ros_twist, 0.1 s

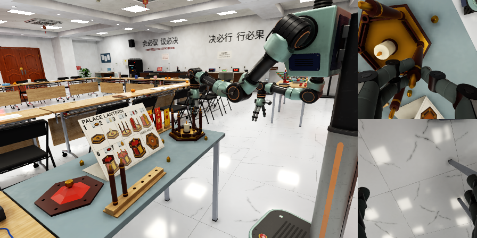R 453 -320 829, 0 0 -100, 0 100 0, 126, tips 0 -75 146, 12 74 147, -12 74 147. L 613 210 944, 8 -2 -100, -93 35 -8, 6, tips 0 11 144, 12 -12 146, -12 -11 146. Base. Camera -262 1065 1249, 74 -62 -28, -65 -76 -3

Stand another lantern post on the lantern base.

right_twist: {linear: {x: 0.000, y: 0.000, z: 0.000}, angular: {x: 0.00, y: 0.00, z: 0.00}}
right_gripper: {position: 0.126}
right_thumb: {thumb_x: 0.000, thumb_y: 0.000, thumb_z: 0.000}
right_index: {index_x: 0.000, index_y: 0.000, index_z: 0.000}
right_middle: {middle_x: 0.000, middle_y: 0.000, middle_z: 0.000}
left_twist: {linear: {x: 0.005, y: -0.002, z: -0.004}, angular: {x: 0.00, y: 0.00, z: 0.00}}
left_gripper: {position: 0.000}
left_thumb: {thumb_x: 0.000, thumb_y: 0.000, thumb_z: 0.000}
left_index: {index_x: 0.000, index_y: 0.000, index_z: 0.000}
left_middle: {middle_x: 0.000, middle_y: 0.000, middle_z: 0.000}
cmd_vel: {linear: {x: 0.000, y: 0.000}, angular: {z: 0.00}}
